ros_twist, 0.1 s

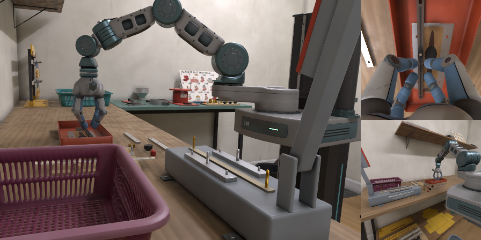R 575 -374 50, 0 0 -100, 60 -80 0, 25, tips 0 -22 158, 23 0 158, 0 22 157, -22 0 157. Camera 871 664 230, -54 -83 -15, -84 54 3

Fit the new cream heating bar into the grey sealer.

twist: {linear: {x: 0.008, y: 0.040, z: 0.179}, angular: {x: -0.01, y: -0.01, z: 0.58}}
gripper: {position: 0.025}
thumb: {thumb_x: 0.000, thumb_y: 0.000, thumb_z: 0.000}
index: {index_x: 0.000, index_y: 0.000, index_z: 0.000}
middle: {middle_x: 0.000, middle_y: 0.000, middle_z: 0.000}
ring: {ring_x: 0.000, ring_y: 0.000, ring_z: 0.000}
